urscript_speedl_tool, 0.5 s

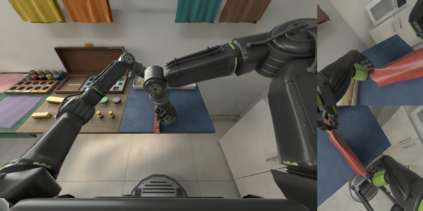R 3 402 274, -37 92 -13, 86 40 31, 0, tips 15 42 123, 21 55 125, 4 56 125, -12 56 121, -28 53 109. L -5 405 470, 22 97 -7, -97 20 -16, 0, tips 16 -42 123, 21 -56 126, 4 -56 125, -13 -56 121, -28 -52 110. Base. Head 0 49. Camera 1335, 0 75 66, 100 0 0

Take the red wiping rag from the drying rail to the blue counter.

speedl(in_tool([-0.029, 0.105, 0.031, 0.07, 0.02, 0.03]), a=5) # right
rq_move(255) # right
set_thumb([0.000, 0.000, 0.000]) # right
set_index([0.000, 0.000, 0.000]) # right
set_middle([0.000, 0.000, 0.000]) # right
set_ring([0.000, 0.000, 0.000]) # right
set_little([0.000, 0.000, 0.000]) # right
speedl(in_tool([0.006, -0.066, 0.088, 0.03, 0.01, 0.01]), a=5) # left
rq_move(255) # left
set_thumb([0.000, 0.000, 0.000]) # left
set_index([0.000, 0.000, 0.000]) # left
set_middle([0.000, 0.000, 0.000]) # left
set_ring([0.000, 0.000, 0.000]) # left
set_little([0.000, 0.000, 0.000]) # left
set_base([0.000, 0.000, 0.000])
set_head([0.00, 0.00])
